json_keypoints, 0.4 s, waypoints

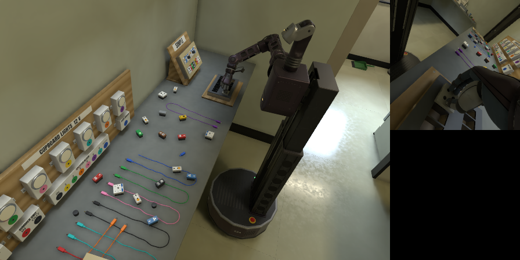R 313 -333 69, 1 0 -100, 14 99 1, 14, tips 13 26 104, 20 52 105, 5 52 105, -8 34 56, -18 33 50. Base. Camera 291 1089 1026, 10 -71 -70, -97 -23 10
{"arm": {"points": [312.2, -334.0, 188.8, 310.6, -350.1, 68.7, 315.3, -316.8, 68.9], "thumb": [12.5, 26.1, 104.1], "index": [19.9, 52.4, 105.0], "middle": [5.2, 52.4, 105.0], "ring": [-8.1, 33.7, 55.5], "little": [-18.1, 33.0, 50.3]}, "base": [0.0, 0.0, 0.000]}

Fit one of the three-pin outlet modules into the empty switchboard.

{"arm": {"points": [312.0, -337.1, 193.2, 309.0, -356.7, 72.9, 315.0, -313.9, 73.5], "thumb": [12.4, 20.9, 105.0], "index": [19.7, 57.3, 105.0], "middle": [5.1, 57.4, 105.0], "ring": [-8.9, 33.7, 55.1], "little": [-18.0, 33.0, 50.3]}, "base": [0.1, 0.2, 0.000]}
